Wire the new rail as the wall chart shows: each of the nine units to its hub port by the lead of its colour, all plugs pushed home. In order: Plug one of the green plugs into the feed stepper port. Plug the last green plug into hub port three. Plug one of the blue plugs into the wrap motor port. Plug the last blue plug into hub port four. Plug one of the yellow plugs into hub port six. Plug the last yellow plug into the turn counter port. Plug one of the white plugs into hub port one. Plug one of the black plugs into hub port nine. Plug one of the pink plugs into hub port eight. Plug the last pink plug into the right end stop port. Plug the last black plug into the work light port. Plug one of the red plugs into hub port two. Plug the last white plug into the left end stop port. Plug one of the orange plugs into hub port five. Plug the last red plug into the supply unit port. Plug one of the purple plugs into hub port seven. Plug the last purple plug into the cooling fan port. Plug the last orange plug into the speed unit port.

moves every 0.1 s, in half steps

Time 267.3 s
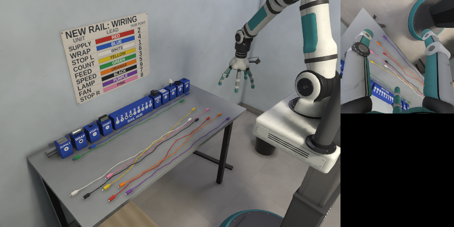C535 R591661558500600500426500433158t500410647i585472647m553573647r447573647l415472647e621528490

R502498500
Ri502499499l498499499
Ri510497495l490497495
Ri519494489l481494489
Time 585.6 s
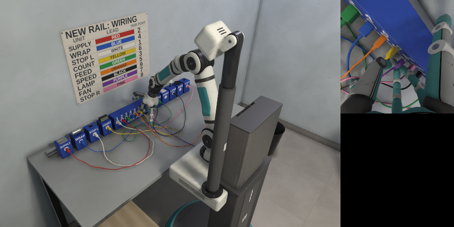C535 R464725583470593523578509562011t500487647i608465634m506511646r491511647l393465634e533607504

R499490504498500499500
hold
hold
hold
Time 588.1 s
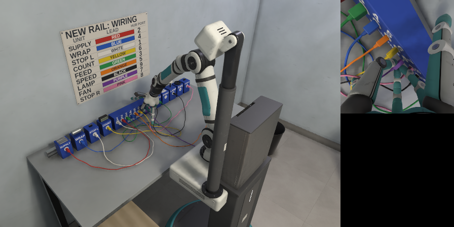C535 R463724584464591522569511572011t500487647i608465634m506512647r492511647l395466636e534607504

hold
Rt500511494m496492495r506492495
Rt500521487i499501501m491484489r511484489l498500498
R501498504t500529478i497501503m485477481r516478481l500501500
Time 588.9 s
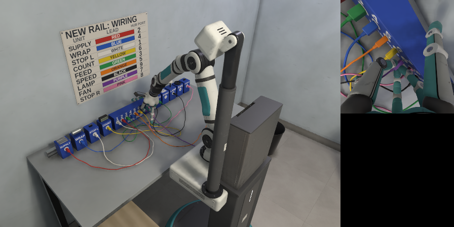C535 R462724585464591521569511572007t500489646i599468641m505510646r493510646l402468641e533607505

R499498504
hold
Ri499500500
hold
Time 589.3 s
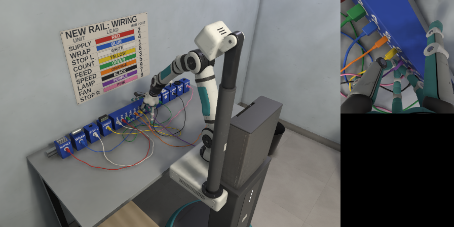C535 R462724585464591521569511572007t500489646i600467640m505510646r493510646l400467640e533607505

R499498504
R496498507
R494498510
R493496512
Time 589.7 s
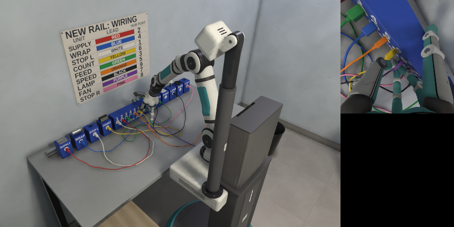C535 R462725585464591521569511572007t500488646i594469643m504510646r492509646l400467640e533607506

R491496513
R491498515
R491498515
hold
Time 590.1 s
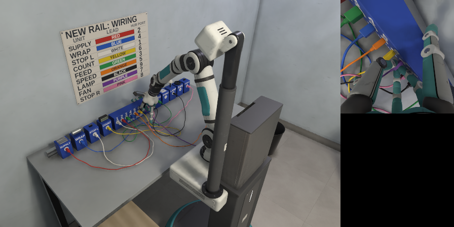C535 R461724586464591521569511572007t500488646i594469644m504510646r492509646l400467640e532608506

hold
hold
R500500502500500500500
hold
hold
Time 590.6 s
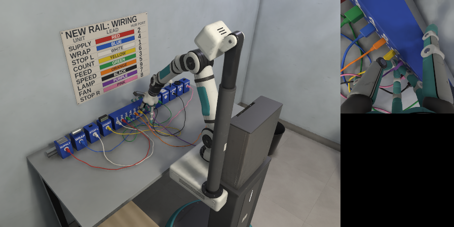C535 R461724586464591520568511572007t500489646i594469644m504510646r493509646l400467640e532608506

hold
R502498500500500500500
hold
hold
hold
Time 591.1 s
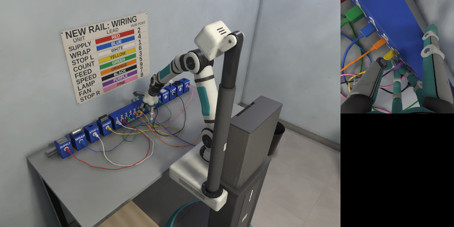C535 R461724586464591520568511572007t500489646i594469644m504510646r493510646l400467640e533608506

R502498500
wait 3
Ri505499497
R499498504t500522483i507498496m491483486r512483486l498499498
R496498509502502501500t500507494i512496491m499494495r504495495l496499497
R496498509t500495500i514495489m506504500r497504500l489497491
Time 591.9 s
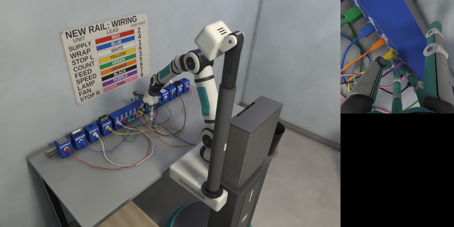C535 R461724586464591521569511572009t500487646i601467639m505511645r492510646l399467640e532608506

Rt500493501i513496490m507505502r497506501
Rt500493501m508506502r497507501
Ri506498495m510506503r498507501
Rt500498501m511506504r498508502
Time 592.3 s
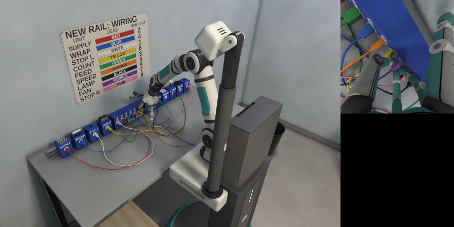C535 R461724586464591522569510572016t500481646i611464631m504512644r489512645l392465633e532608506

Rt500499501m512507504l496498496
Rm513507505r498508503
R499498506t500498501m514508505r498508503
R501494506m515508505r498508503l496499496
R503486503t500496501m517509505r497510503
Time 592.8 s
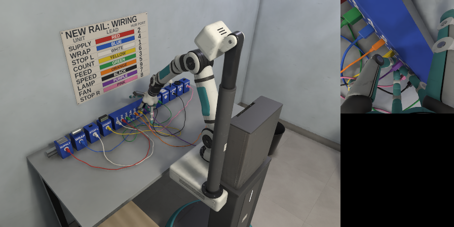C535 R461724586464591522569510571018t500482646i613463629m505514644r489514646l391464632e532608506

R504476501t500496501m518509505r498510502
R510468498m518508504l498499498
R525462494498502500500t500498499m519507503r498504500
R545460489496508499500t500499499m516505502r500497499
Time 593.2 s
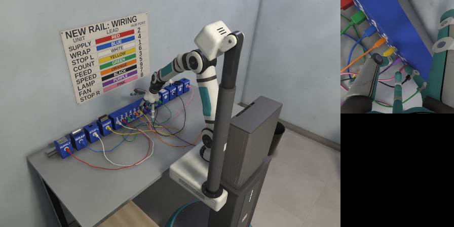C535 R463719585464591522570511571035t500478647i613463629m516521648r486524648l390465632e536605502

R571470487493516498500m506502501r500495499l496499496
R595478485491522496500m492496499
R616484486489528497500m488495498
R629490487486532495500m489495497
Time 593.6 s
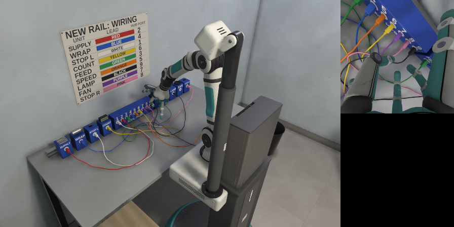C535 R480713582468592521579513560037t500477646i613463629m522523649r486520647l390464632e545601493

R633496488486534493500m494497498l497499497
R635500488488536493500
R635502490488538495500
R637504489490538494500l496499496
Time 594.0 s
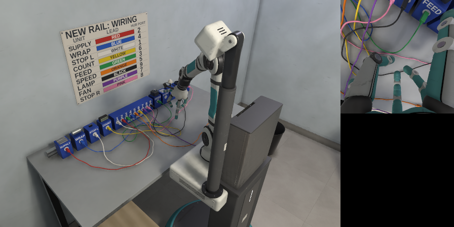C535 R513713580477595520593515532031t500477646i613463629m514519646r486519647l390464632e552599485

R636506492490538492500
R636508492490538492500
R636512492492538492500
R636514492494538491500
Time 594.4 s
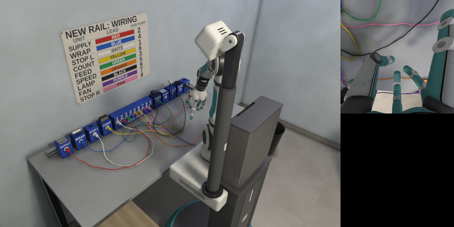C535 R543715578487597518599513504031t500477646i613463629m514519646r486519647l389464631e555599481

R634514492494540491500
R634516492494540491500
R628520493496536491500
R618522494498534492500
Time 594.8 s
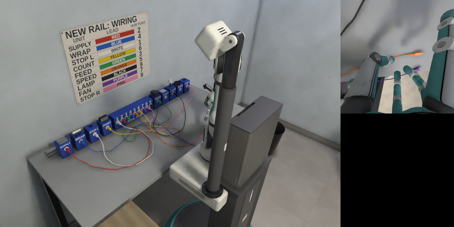C535 R568718576495598517597509478031t500477646i613463629m514519646r486519647l389464631e557599483

R599526494498528492500
R580526497499522494500
R555528499499516494500
R534528498499512496500
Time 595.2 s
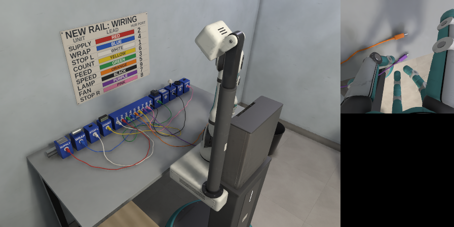C535 R589723575502599516591505459031t500477646i613463629m514519646r486519647l389464631e561600490

R516518500
R506506499
hold
hold
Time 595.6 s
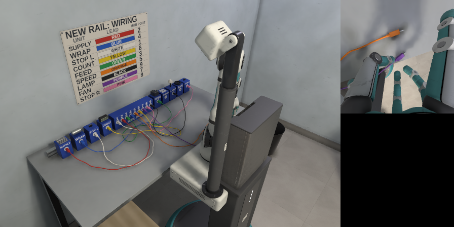C535 R592727575504599516590504456031t500477646i613463629m514519646r486519647l389464631e562601492

hold
hold
R498500500
hold
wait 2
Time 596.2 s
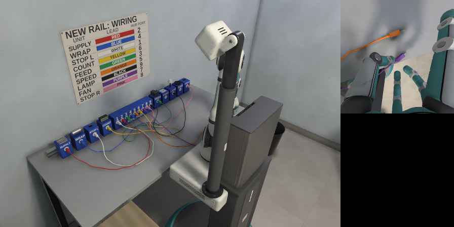C535 R592727575504599516590504456031t500477646i613463629m514519646r486519647l389464631e562601492

R502506501500506500500t500502500m498498500r502497499l498499498
R505514503500512498500t500501500m499499500r501498499
R505524505500514498500t500504498i497501502m498497498r503496498l500499500
R505530505500514498500t500502500i500501500m499498500r501498500l498499498
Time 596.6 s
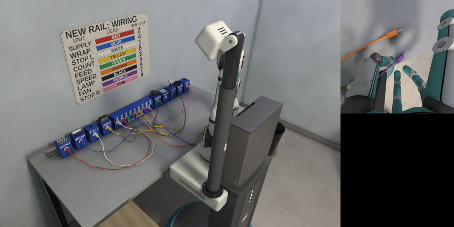C535 R593730576506599515586503450027t500479646i612463630m513517646r488517646l389464631e563601494

R505528503500510500500t500501500m499499500r501499500l499499499
R502524500t500504499i498501502m498497499r502498499l501500500
R501518498t500501501i501499499m499499501r500500501l499500499
R500510498t500501500i500499500m499499500r501499500l499500499
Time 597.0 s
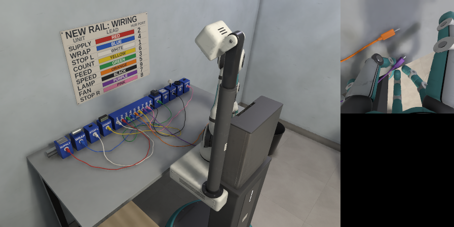C535 R593736576506599514584503446021t500482645i611464631m511515646r489515646l389464631e564603499

R500504500t500498501i502499498m501501501r499501501
R500504500t500503500i501500499m498498500r502498500
Rm498497501r502497501
Rt500504500m497496500
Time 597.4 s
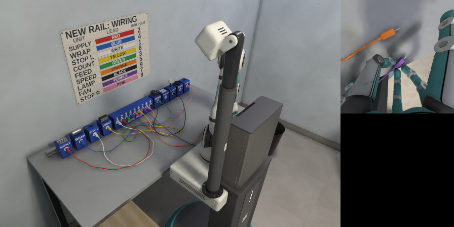C535 R593736576506599515584503446019t500482646i612463629m511515647r490514646l388463629e565603499

Rt500504500m497496500r501498501
Rt500504501m497495500r502497501
Rt500504500m497496500r502497501
Rt500499500r499501501
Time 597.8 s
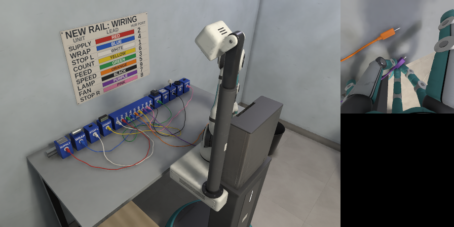C535 R593736576506599514584503446011t500486647i613463629m508511648r493511646l388463629e564603499

R499498502t500505497i499500501m497497497r501498498l501500501
R499490502t500509495i496501504m496494495r503496496l505502504
R500476500t500512493i494502505m495493494r505493495l506502505
R500464498t500509495i494502505m496494495r504494496l506502505
